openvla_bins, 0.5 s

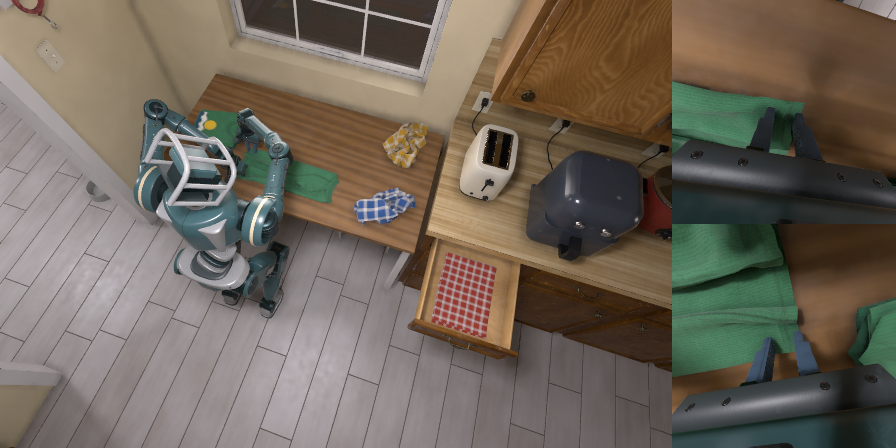R -412 -365 1772, -7 53 85, -95 -30 11, 26. L -456 -240 1712, 5 23 97, -95 -29 11, 25. Base. Camera 2278, 2 -42 -91

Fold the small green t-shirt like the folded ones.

130 129 128 128 129 128 34 130 129 128 128 128 128 34 128 128 128
